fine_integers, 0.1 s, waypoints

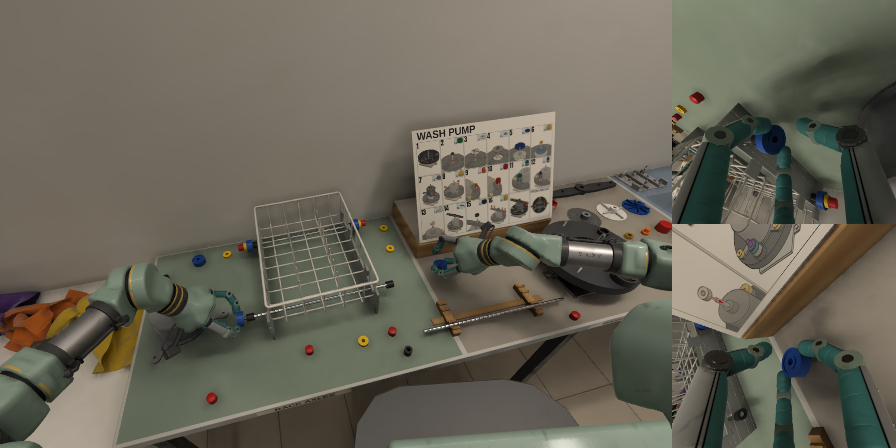R 574 -123 910, 53 38 -75, -68 -33 -65, 37, tips 0 -24 147, 24 13 148, -24 13 148. L 432 412 907, 19 -44 -88, -9 88 -46, 34, tips 0 25 147, 22 -12 146, -22 -13 146. Base. Camera 42 176 1571, 72 -3 -69, -6 -100 -2
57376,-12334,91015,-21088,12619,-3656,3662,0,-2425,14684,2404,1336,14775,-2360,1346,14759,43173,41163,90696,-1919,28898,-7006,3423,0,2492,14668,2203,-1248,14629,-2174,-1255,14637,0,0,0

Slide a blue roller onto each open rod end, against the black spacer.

55700,-9673,91293,-17117,23484,-3263,2212,0,-2461,14697,1959,1355,14654,-2007,1390,14662,43159,41244,90721,-1712,28986,-6950,2039,0,2487,14631,1280,-1113,14439,-1271,-1149,14415,-20,17,-2
